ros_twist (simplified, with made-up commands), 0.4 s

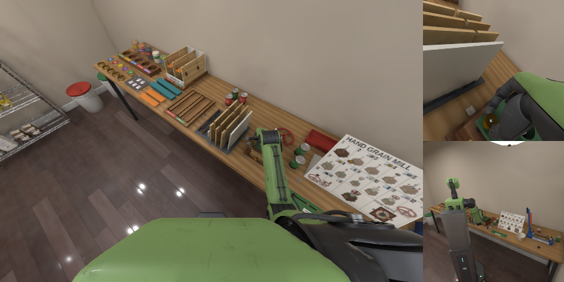R 535 -249 130, 0 0 -100, 96 -28 0, 3, tips 5 33 124, 24 59 125, 6 43 72, -10 41 63. Base. Head 0 58. Camera 119 0 803, 53 0 -85, 0 -100 0

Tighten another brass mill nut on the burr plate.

twist: {linear: {x: 0.000, y: 0.000, z: 0.000}, angular: {x: 0.00, y: 0.00, z: 0.00}}
gripper: {position: 0.000}
thumb: {thumb_x: 0.003, thumb_y: 0.005, thumb_z: -0.004}
index: {index_x: -0.005, index_y: 0.001, index_z: 0.002}
middle: {middle_x: 0.000, middle_y: 0.000, middle_z: 0.000}
ring: {ring_x: 0.000, ring_y: 0.000, ring_z: 0.000}
cmd_vel: {linear: {x: 0.000, y: 0.000}, angular: {z: 0.000}}
head: {pan: 0.00, tilt: 0.00}
